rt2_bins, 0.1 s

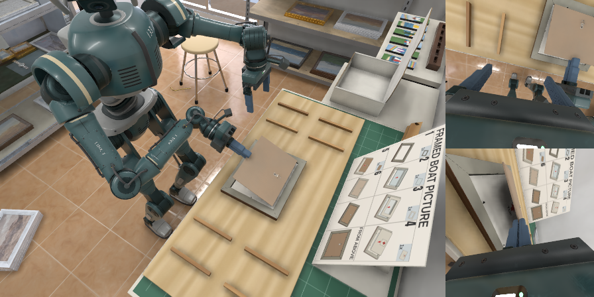R 507 2 86, 95 0 -32, 32 0 95, 1. L 457 166 181, 15 1 -99, 2 -100 -1, 110. Base. Camera 741 -495 792, -35 53 -78, 85 53 -2

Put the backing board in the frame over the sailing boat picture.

0 129 127 126 128 128 128 255 128 128 128 128 128 128 0 128 128 128
